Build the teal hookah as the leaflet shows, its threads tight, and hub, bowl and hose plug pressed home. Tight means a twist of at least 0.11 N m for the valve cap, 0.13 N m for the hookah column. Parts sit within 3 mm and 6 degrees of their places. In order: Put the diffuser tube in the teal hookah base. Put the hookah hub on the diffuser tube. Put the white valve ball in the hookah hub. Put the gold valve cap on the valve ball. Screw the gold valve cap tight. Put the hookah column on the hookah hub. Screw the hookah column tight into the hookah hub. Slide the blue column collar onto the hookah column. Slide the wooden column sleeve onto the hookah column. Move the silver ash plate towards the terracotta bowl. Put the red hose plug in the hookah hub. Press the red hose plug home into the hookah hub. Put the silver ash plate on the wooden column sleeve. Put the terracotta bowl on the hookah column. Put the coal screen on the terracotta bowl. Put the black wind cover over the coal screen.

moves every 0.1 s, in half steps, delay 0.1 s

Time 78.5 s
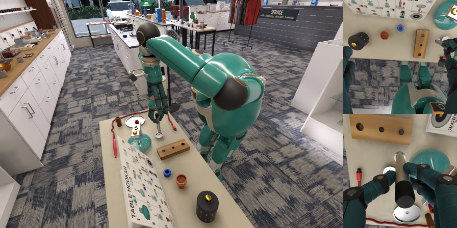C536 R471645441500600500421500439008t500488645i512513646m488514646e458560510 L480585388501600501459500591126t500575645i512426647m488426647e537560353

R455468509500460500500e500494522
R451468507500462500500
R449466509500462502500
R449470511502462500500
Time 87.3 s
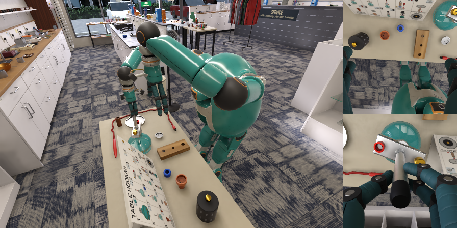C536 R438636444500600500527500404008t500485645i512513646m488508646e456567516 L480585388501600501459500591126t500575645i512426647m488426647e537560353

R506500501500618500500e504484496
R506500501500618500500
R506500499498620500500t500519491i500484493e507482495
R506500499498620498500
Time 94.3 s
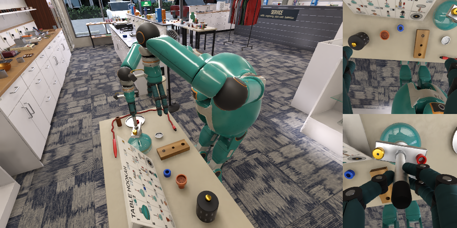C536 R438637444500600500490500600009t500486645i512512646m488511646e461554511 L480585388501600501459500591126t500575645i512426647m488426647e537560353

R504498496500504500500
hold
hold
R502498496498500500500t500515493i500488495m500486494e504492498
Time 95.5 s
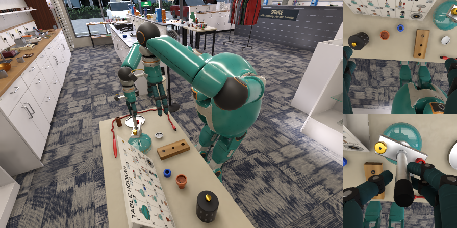C536 R439636443500600500435500576023t500479645i512520647m488519646e460557512 L480585388501600501459500591126t500575645i512426647m488426647e537560353

R500500502500384500500i500502500m500502500
R500500504500384500500e493516511
R500500504502382500500
R500500502502382500500i500499500
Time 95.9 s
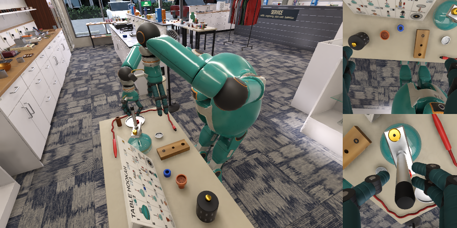C536 R439636444500600500400500500030t500477645i512524646m488523646e458561514 L480585388501600501459500591126t500575645i512426647m488426647e537560353

R498500502502384500500e493516505
R498500502500384500500
R500500502500382500500e495512506
R498500502502382502500
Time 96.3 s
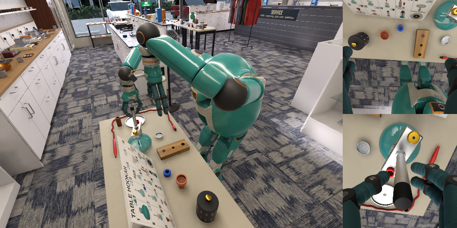C536 R439636444500600500435500424030t500476645i512523646m488523646e456564516 L480585388501600501459500591126t500575645i512426647m488426647e537560353

R498500500502384502500
R498502498502384500500e496516500
R496500498502384500500t500503500i500497500m500497500
R498500498502382500500t500504500i500496500m500496500e498510500
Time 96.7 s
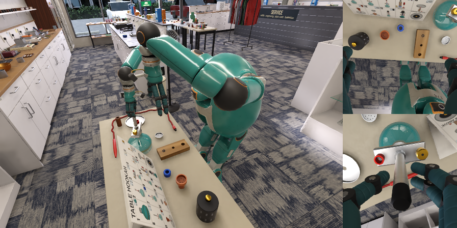C536 R438636444500600500516500401030t500477645i512523646m488523646e456567516 L480585388501600501459500591126t500575645i512426647m488426647e537560353

R500502500502382500500
R498500498500382500500t500504500i500496500m500496500
R498500498500392500500t500504500i500496500m500496500e498510500
R500500500502432500500t500504500i500496500
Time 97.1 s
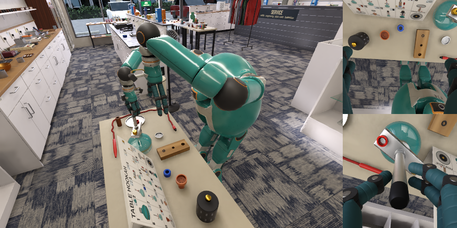C536 R438636444500600500585500448021t500481645i512519646m488519646e455570516 L480585388501600501459500591126t500575645i512426647m488426647e537560353

R500498500t500504500i500496500m500496500
R500500498500496500500t500499500i500496500m500496500
R500500498498506500500i500496500
R502500500498546500500i500496500m500496500
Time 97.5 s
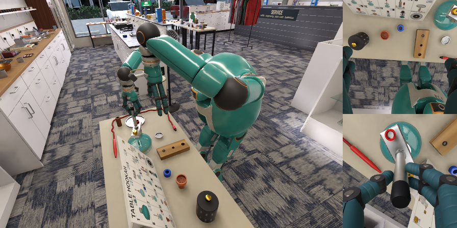C536 R438636444500600500594500465015t500482646i512515646m488514646e455570516 L480585388501600501459500591126t500575645i512426647m488426647e537560353

R502500502500590500500i500501500m500496500
R502500502500612500500m500496500e504484498
R502502502500616500500i500500501m500501500
R502500502498618500500t500509497i500493498m500495498
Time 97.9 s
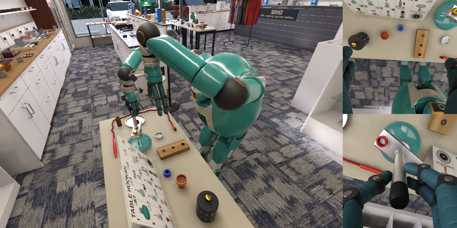C536 R438636444500600500554500416015t500481645i512514646m488512647e456568516 L480585388501600501459500591126t500575645i512426647m488426647e537560353

R502500502498618500500t500516493i500487495m500488495e502486500
R502500502498616500500t500521491i500484493m500483493
R502500500498616498500t500516493i500489495m500484493e504482496
R502498500498618498500t500512496i500491497m500487495
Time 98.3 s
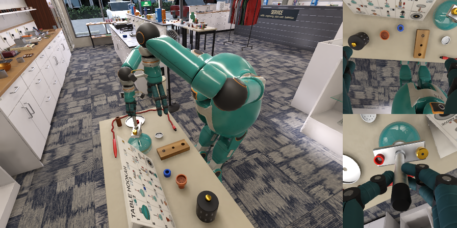C536 R438637444499600500471500404009t500485644i512510645m488512647e456565516 L480585388501600501459500591126t500575645i512426647m488426647e537560353

R504500498500618500500t500513494i500490496m500485493
R504500498500618500500t500516493i500488495m500483493e507484493
R504500498498616500500t500518492i500486494m500482492
R504500498498616500500e507482493
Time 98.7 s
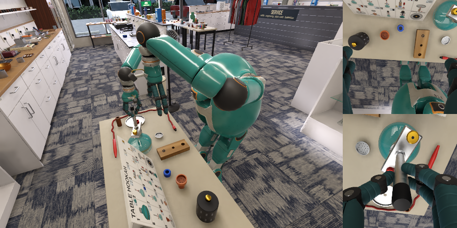C536 R438637444499600500408500460009t500485644i512510646m488513647e457562515 L480585388501600501459500591126t500575645i512426647m488426647e537560353

R504500498498616498500t500517492
R504498498498618498500e507480491
R504500498498618498500
R504500496498616500500
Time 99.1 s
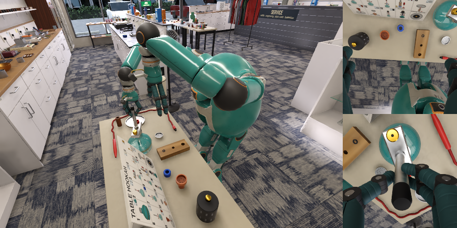C536 R438637444500600500410500543009t500486644i512510646m488513647e459558513 L480585388501600501459500591126t500575645i512426647m488426647e537560353

R502498496498616500500e511478489
R502498496498616498500
R502500496498610498500
R502500496500570500500
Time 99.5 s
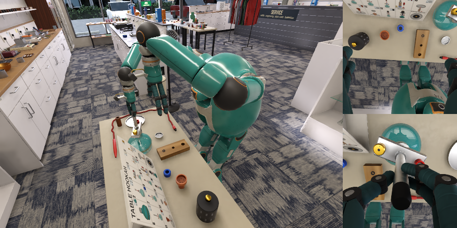C536 R438637444500600500473500596009t500485644i512510646m488513647e461555511 L480585388501600501460500591126t500575645i512426647m488426647e537560353

R504498496500526500500
hold
hold
R504498496498500500500t500513495i500490496m500486494
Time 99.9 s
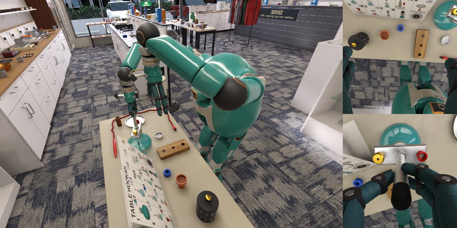C536 R438637444500600501494499600009t500485644i512510646m488512647e461554510 L480585388501600501459500591126t500575645i512426647m488426647e537560353

Rt500504498i500496498m500495498
Rt500499500i500501500m500501500
R504500496500488500500t500498500i500502500m500502500
R504500498500448500500t500497500i500503500m500503500e498504502
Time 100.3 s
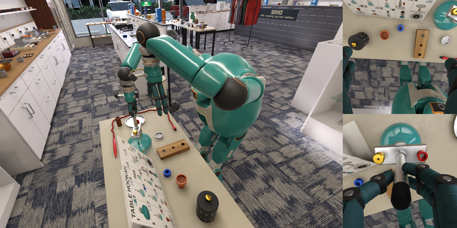C536 R438637444500600500493500600013t500484645i512512646m488515647e461554511 L480585388501600501459500591126t500575645i512426647m488426647e537560353

R504500498500406500500t500496500i500503500m500503500
R506500499500386500500t500494500i500509499m500509499
R504500500502382500500i500509499e491518509
R502500502502382500500t500496501i500509500m500505500
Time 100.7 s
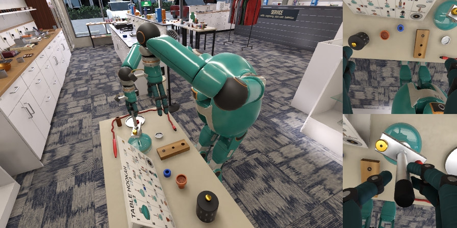C536 R439637444500600500426500567026t500478645i512521646m488521646e459557512 L480585388501600501459500591126t500575645i512426647m488426647e537560353

R500500502502382500500i500504500
R498500502500382500500i500500501e493518509
R500500502500382500500
R500500502502382500500e495514508
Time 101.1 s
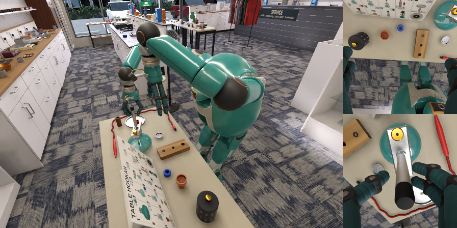C536 R439636444500600500401500487031t500476646i512524647m488523647e458561514 L480585388500600501460500591126t500575645i512426647m488426647e537560353

R500502502502382500500
R498500502500382500500i500499500e495514506
R498500502500382500500
R498500502502382502500
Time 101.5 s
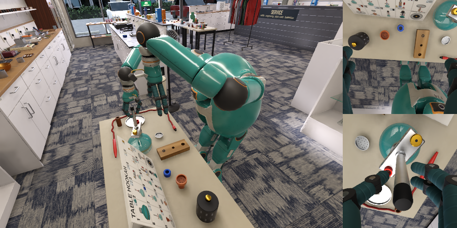C536 R438636444500600500446500416030t500476646i512523647m488523647e457565516 L480585388500600501460499591126t500575645i512426647m488426647e537560353

R498502500502382502500e496514502
R496500500502382500500
R498500500502382500500t500505500i500495500m500496500
R498500498502382500500t500506500m500495500e496512500
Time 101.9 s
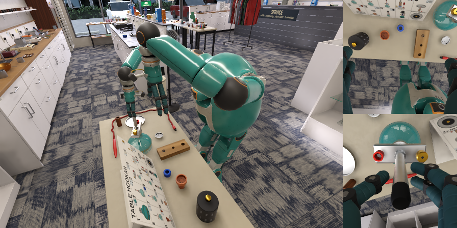C536 R438637444500600500530500405029t500477646i512522647m488522647e455568516 L480585388501600501459500591126t500575645i512426647m488426647e537560353

R498500498500382500500i500494500m500495500
R498500498500382500500t500506500i500494500m500495500e498508500
R500498498502390500500t500506500i500494500m500495500
R500498498502432502500t500506500i500494500m500495500
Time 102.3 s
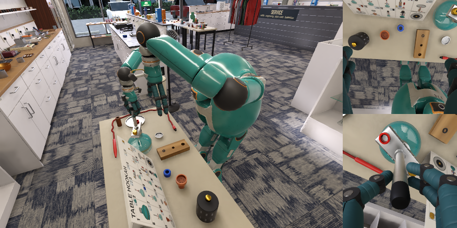C536 R438636444500600500591500459016t500483646i512515647m488516647e455570516 L480585388500600501460500591126t500575645i512426647m488426647e537560353

Rt500500499i500494500m500495500
R502500498500496500500i500499500m500495500
R502502498500506500500m500494500
R500502500498546500500i500500499m500494500
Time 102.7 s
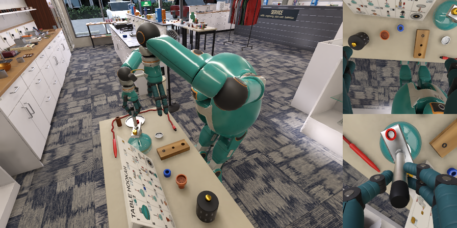C536 R438637444500600500595501468013t500482646i512513647m488512647e455571516 L480585388501600501459500591126t500575645i512426647m488426647e537560353

R500500502498592500500t500506498i500495498m500497498e502490500
R500500502498614498500t500514495i500488496m500493496
R502500502498618500500t500520491i500484493m500488493e504482500
R504500502498618500500t500517493i500487495m500489495
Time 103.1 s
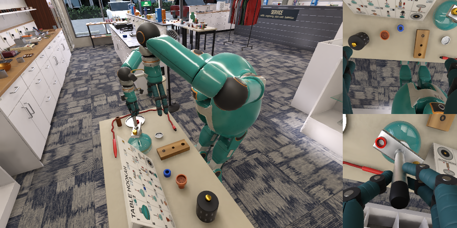C536 R438637444500600500547500412010t500484645i512511646m488510646e455568516 L480585388501600501459500591126t500575645i512426647m488426647e537560353

R504500500500618498500m500489495
R504500500500618498500t500518492i500486494m500488494e504486496
R506500501498618500500t500520491i500484493m500486494
R506500499498618500500i500483493m500485493
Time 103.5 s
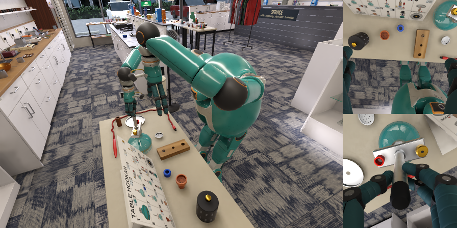C536 R438637444499600500463500407009t500485645i512511646m488510646e456566516 L480585388501600501460500591126t500575645i512426647m488426647e537560353

R506500499498618498500e505484494
R506500497498618498500
R506500497498616500500
R506500497498616500500e507480491
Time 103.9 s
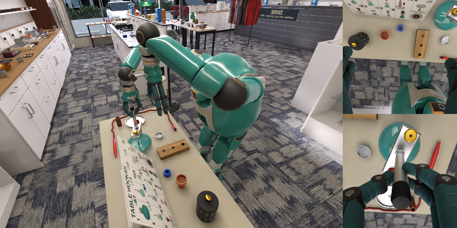C536 R438637444499600500405499468009t500485645i512511647m488510646e457563515 L480585388501600501459500591126t500575645i512426647m488426647e537560353

R505500494498618498500
R505500494498618498500
R505500494498618498500e507482487
R503500494500616500500
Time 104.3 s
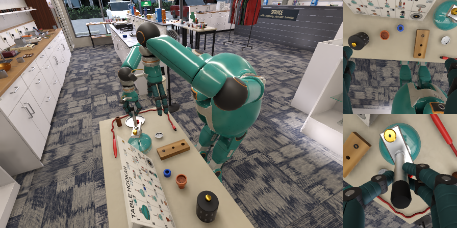C536 R438637444500600500415500552009t500485645i512512647m488510646e459559513 L480585388501600501459500591126t500575645i512426647m488426647e537560353

R503500494500616500500
R501500494498618500500e509482489
R500500496498610500500
R503498494498570500500
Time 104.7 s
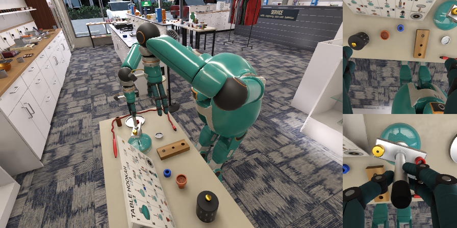C536 R438637444499600501482499598009t500485645i512512647m488510646e460555511 L480585388501600501459500591126t500575645i512426647m488426647e537560353

R503498494498526500500
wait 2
Rt500515494i500486494m500488495
R502498496498500500500t500505498i500495498m500496498
Rt500499500i500501500m500501500
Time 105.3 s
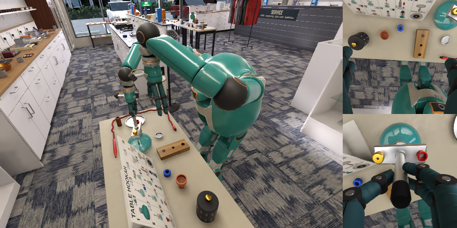C536 R438637444499600501494499600009t500485645i512512647m488510646e461554511 L480585388501600501459500591126t500575645i512426647m488426647e537560353

R502500496500490500500t500498500i500502500m500502500
R502500496500448500500t500497500i500502500m500502500e498504500
R504500498500406500500t500496500i500503500m500503500
R502500500500384500500t500493500i500509499m500511500
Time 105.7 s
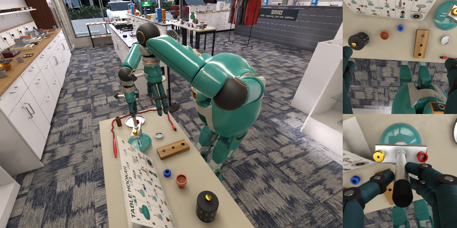C536 R439637443499600500470500596016t500482645i512517648m488513647e460556512 L480585388501600501459500591126t500575645i512426647m488426647e537560353

R500500500502380500500i500508498m500512499e491520509
R500500502502382500500m500511499
R502500502502380500500i500502500m500503500e493516509
R500502504502382500500i500499500
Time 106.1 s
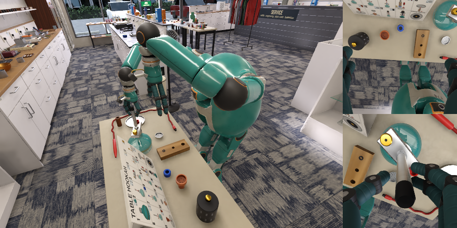C536 R439637444500600500408500539031t500476645i512525646m488525646e458560514 L480585388501600501459500591126t500575645i512426647m488426647e537560353

R500500504502382500500
R498500502500382500500m500498500e495514508
R498500502500380500500i500499500m500499500
R498500502502380500500
